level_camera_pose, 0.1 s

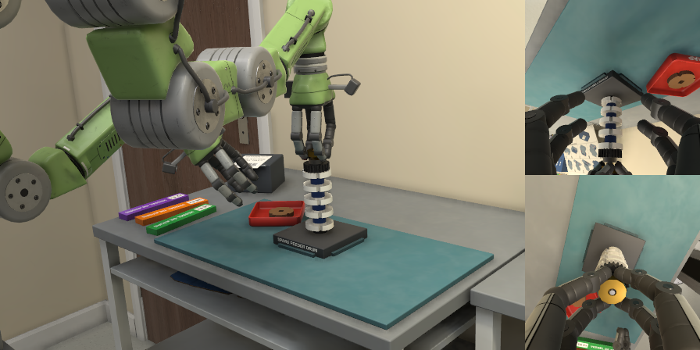R 77 286 1171, 0 100 0, -42 0 -91, 2, tips 20 -8 145, 18 10 146, -18 8 145, -18 -9 145. L -61 343 1173, 62 79 0, 0 0 100, 65, tips 18 40 146, 18 -40 147, -18 -40 147, -18 40 147. Base. Camera 1353, -2 27 96, 100 7 0
R519571543500600500458500409002t500500500i500500500m500500500r500500500 L485586543562579500500500600065t500500500i500500500m500500500r500500500 B500500500

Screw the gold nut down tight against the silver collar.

R519571543500600500420500441000t499509496i500486493m500487494r500514493
